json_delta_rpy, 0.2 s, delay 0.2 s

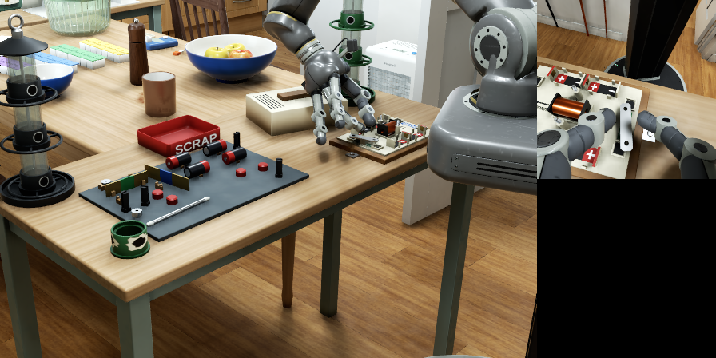R 370 -236 827, -71 18 -68, 21 98 4, 25, tips 0 -25 176, 30 124 157, 0 23 178, -30 124 157. Base. Camera -20 1280 1403, 34 -84 -42, -93 -37 1

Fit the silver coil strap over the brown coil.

{"arm": {"position": {"x": 0.0, "y": 0.0, "z": -1.0}}}
